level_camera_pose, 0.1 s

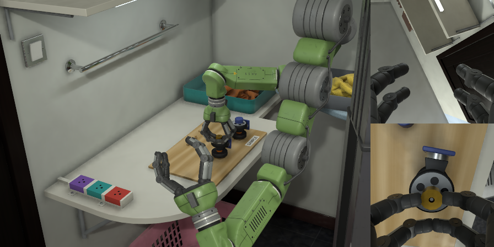R 80 855 1583, 0 100 0, 92 0 -38, 19, tips 18 -17 131, 18 17 131, -18 6 130, -18 -6 130. L -43 543 972, -36 -73 58, -89 45 1, 61, tips 19 39 147, 18 -39 147, -18 -39 147, -18 39 147. Base. Camera 1697, -2 44 90, 100 4 0
R520714646500600500592500462019t500500500i500500500m500500500r500500500 L489636493464427558411545501061t500500500i500500500m500500500r500500500 B500500500

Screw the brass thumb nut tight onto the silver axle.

R518714647501600500563500422004t500509496i497485492m500490493r500510493 L489636493464427558411545501062m500499500r500501500
